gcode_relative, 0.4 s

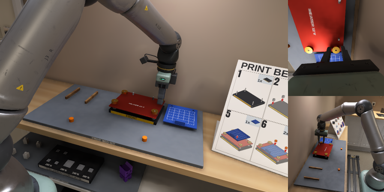R 512 -286 913, 0 0 -100, 100 0 0, 34. Camera -142 -354 1261, 87 18 -46, 25 -96 9

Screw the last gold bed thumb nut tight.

G91 G1 X0.0 Y-0.5 Z0.0 A-0.1 B0.3 C24.6 S11.8
